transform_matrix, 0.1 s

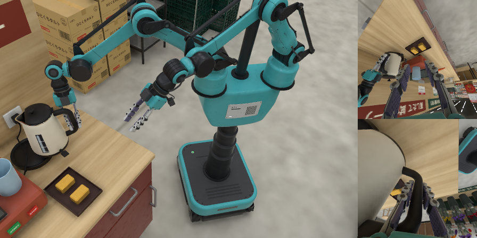R 119 -814 1002, 33 12 -94, -18 98 7, 22. L 304 -573 1182, 11 -63 -77, 94 31 -11, 41. Camera 1025 -594 1987, -65 18 -74, 20 98 6
right matrix: -0.927 -0.176 0.331 0.119 -0.143 0.982 0.123 -0.814 -0.347 0.067 -0.936 1.002; gripper: 0.022
left matrix: -0.308 0.945 0.115 0.304 0.716 0.309 -0.626 -0.573 -0.626 -0.110 -0.772 1.182; gripper: 0.041

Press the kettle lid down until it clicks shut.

right matrix: -0.935 -0.099 0.341 0.106 -0.088 0.995 0.046 -0.844 -0.344 0.013 -0.939 0.990; gripper: 0.000
left matrix: -0.308 0.945 0.115 0.305 0.716 0.309 -0.626 -0.572 -0.627 -0.110 -0.771 1.182
